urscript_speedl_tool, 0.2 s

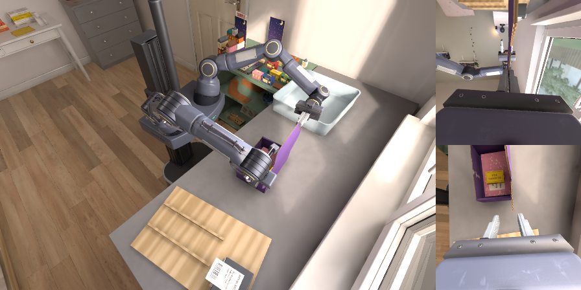R 123 705 402, 19 93 33, 80 4 -60, 40. L 317 666 643, -59 0 -80, 80 -6 -59, 2. Base. Camera 953, -4 78 63, 100 5 0

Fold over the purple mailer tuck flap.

speedl(in_tool([0.010, 0.046, 0.008, 0.00, 0.00, 0.00]), a=5) # right
rq_move(161) # right
speedl(in_tool([0.014, -0.080, -0.003, 0.00, -0.02, 1.42]), a=5) # left
rq_move(251) # left
set_base([0.000, 0.000, 0.00])
